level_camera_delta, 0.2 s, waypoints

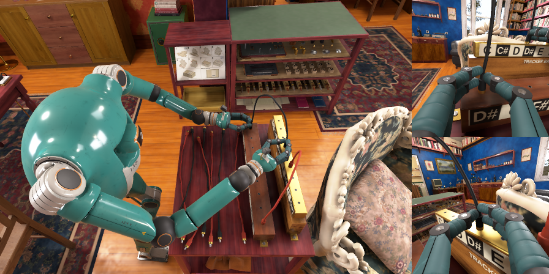R 251 714 565, 79 -6 62, 62 3 -79, 1, tips 0 -12 145, 12 3 146, -12 10 146. L 144 798 757, 97 0 -24, -24 -1 -97, 2, tips 0 13 145, 12 -4 147, -12 -8 147. Base. Camera 888, -5 76 65, 100 6 0

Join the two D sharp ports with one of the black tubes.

R503504499498500502499t500521489i500484491m500484493 L503507501501499503498t500479490i500517491m500517492 B500500500
